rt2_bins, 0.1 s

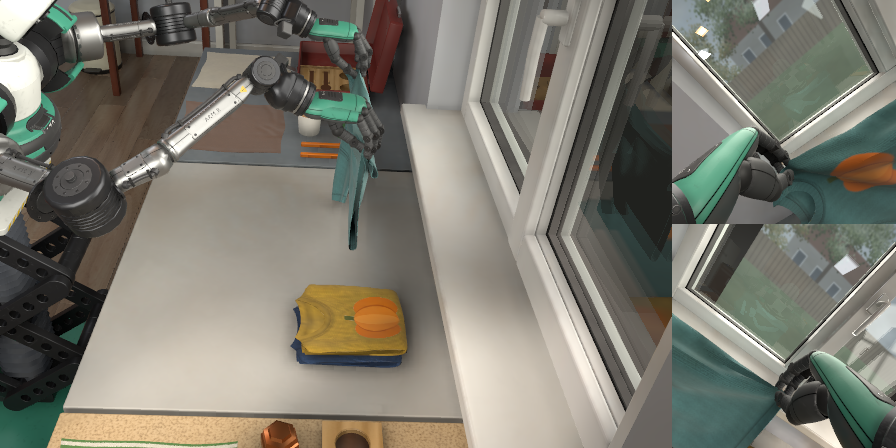R 751 -164 298, 43 0 -90, 90 1 43, 0, tips 18 45 121, 22 60 126, 4 57 125, -12 53 122, -28 54 109. L 753 151 305, 44 -1 -90, -90 0 -44, 0, tips 17 -42 123, 21 -58 125, 4 -57 125, -13 -52 122, -27 -54 109. Base. Camera 649 -1189 870, 5 81 -58, 100 -2 6

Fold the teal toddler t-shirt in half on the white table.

0 131 128 132 129 125 128 255 128 128 128 128 128 128 128 128 128 128 128 128 128 128 128 131 128 132 129 125 128 255 128 128 128 128 128 128 128 128 128 128 128 128 128 128 128 128 128 128
